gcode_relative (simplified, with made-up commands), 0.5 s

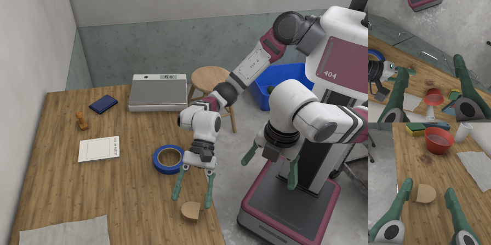R 622 -207 70, 77 28 -58, 34 -94 0, 73. L 523 -61 201, 0 0 -100, 0 100 0, 100. Camera 972 12 756, -59 -41 -70, -58 82 0

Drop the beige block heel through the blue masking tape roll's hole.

T1 G91 G1 X4.5 Y1.8 Z-28.2 A0.4 B0.3 C0.0 S40.0
